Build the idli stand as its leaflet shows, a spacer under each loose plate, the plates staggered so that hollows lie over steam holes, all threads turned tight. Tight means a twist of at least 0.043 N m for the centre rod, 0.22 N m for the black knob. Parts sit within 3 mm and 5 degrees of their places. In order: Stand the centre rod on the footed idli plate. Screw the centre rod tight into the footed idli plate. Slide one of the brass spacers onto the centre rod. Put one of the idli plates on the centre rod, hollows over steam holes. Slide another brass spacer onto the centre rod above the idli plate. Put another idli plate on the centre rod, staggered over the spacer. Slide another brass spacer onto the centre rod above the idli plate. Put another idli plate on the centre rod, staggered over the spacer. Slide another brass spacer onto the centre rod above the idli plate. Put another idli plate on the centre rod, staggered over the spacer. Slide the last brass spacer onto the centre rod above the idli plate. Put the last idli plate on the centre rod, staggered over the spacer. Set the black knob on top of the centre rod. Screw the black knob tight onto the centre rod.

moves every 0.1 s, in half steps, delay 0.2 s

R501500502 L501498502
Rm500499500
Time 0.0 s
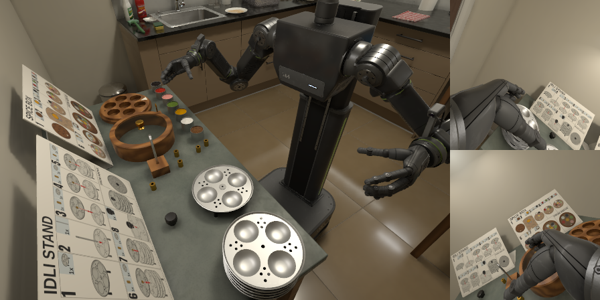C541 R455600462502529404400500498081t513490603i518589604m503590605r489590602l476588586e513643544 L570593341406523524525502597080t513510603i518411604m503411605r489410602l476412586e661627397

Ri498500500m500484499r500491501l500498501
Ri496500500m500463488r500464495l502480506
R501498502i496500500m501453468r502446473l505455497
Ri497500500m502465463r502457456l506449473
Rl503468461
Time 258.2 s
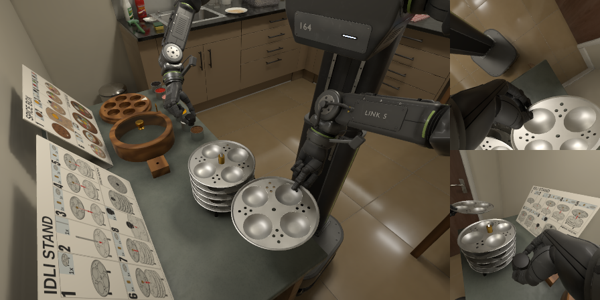C541 R469612415552582475456500410018t512516605i512557606m506538553r491535547l482535543e477538507 L539614348431545444465411471000t513468603i520458603m505457604r492468549l482465543e595545311

L461406544500554504500
L460426545500556504500
L458444546500556504500
L458462546501556506500
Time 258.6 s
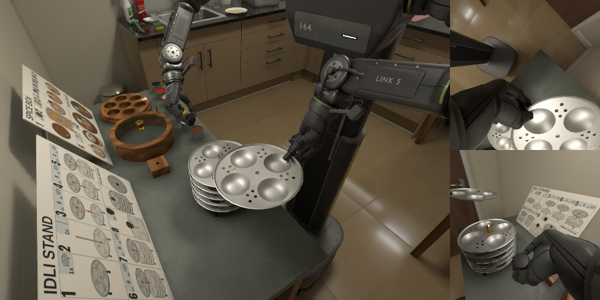C541 R469612415552582475456500410018t512516605i512557606m506538553r491535547l482535543e477538507 L533597354418545464460411480000t513468603i520458603m505457604r492468549l482465543e594533308

L457476545501556506500
L457496545503556505500
L459514544503556505500
L461536540503554505500
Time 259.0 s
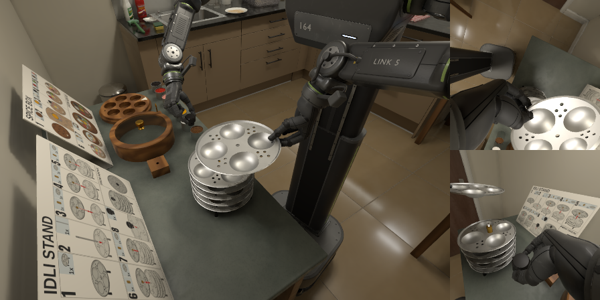C541 R469612415552582475456500410018t512516605i512557606m506538553r491535547l482535543e477538507 L525591362410543491458410492000t513468603i520458603m505457604r492468549l482465543e590526309

L466554537503550505500
L473568528502542503500
L480576521502532503500
L489578513
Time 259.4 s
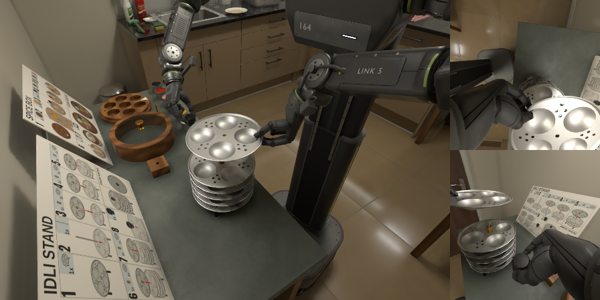C541 R469612415552582475456500410018t512516605i512557606m506538553r491535547l482535543e477538508 L518596370411541518459409503000t513468603i520458603m505457604r492468549l482465543e586525310

L498574508501510502500
L502560503
L505546501
hold
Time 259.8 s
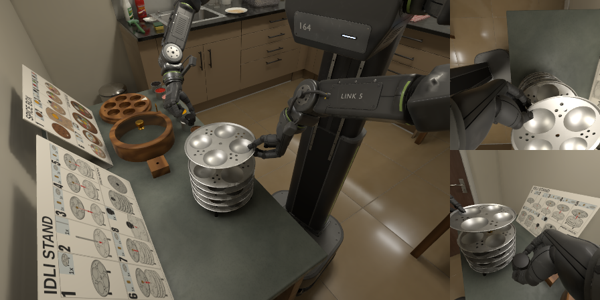C541 R469612415552582475456500410018t512516605i512557606m506538553r491535547l482535543e477538508 L516608372413540528460409507000t513468603i520458603m505457604r492468549l482465543e582532312

L504514500
hold
hold
hold
